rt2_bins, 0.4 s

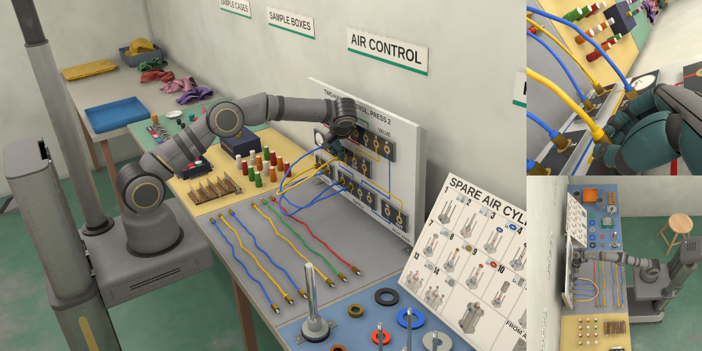R 640 23 183, 28 -1 -96, 4 100 0, 7, tips 15 31 104, 18 50 105, 4 51 104. Base. Camera -78 -1133 881, 33 81 -48, 89 -43 -12

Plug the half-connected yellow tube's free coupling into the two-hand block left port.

0 130 128 128 128 128 128 255 128 128 128 128 128 128 128 128 128 128 128 128
